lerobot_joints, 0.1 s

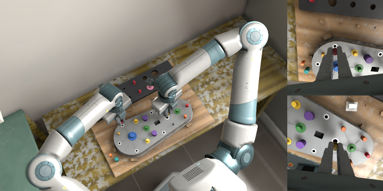R joints -38 137 62 134 124 -74 77, 392 -198 105, 0 0 -100, 0 -100 0, 10. L joints 122 13 -103 101 -60 80 -98, 507 -27 105, 0 0 -100, 0 -100 0, 11. Torso joints 372. Base. Camera 37 157 1292, 37 -26 -89, -69 -72 -8
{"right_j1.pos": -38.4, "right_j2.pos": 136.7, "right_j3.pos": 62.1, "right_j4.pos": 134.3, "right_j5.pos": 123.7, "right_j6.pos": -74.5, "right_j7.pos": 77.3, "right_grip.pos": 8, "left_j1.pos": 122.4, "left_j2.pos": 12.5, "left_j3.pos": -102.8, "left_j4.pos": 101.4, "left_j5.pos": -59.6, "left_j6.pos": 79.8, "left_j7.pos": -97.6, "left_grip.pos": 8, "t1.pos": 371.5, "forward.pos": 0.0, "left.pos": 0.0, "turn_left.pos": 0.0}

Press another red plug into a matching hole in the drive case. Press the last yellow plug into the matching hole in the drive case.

{"right_j1.pos": -40.0, "right_j2.pos": 137.1, "right_j3.pos": 60.4, "right_j4.pos": 136.0, "right_j5.pos": 120.6, "right_j6.pos": -72.0, "right_j7.pos": 78.8, "right_grip.pos": 0, "left_j1.pos": 120.9, "left_j2.pos": 12.6, "left_j3.pos": -103.8, "left_j4.pos": 103.0, "left_j5.pos": -61.6, "left_j6.pos": 78.1, "left_j7.pos": -96.4, "left_grip.pos": 0, "t1.pos": 371.5, "forward.pos": 0.0, "left.pos": 0.0, "turn_left.pos": 0.0}
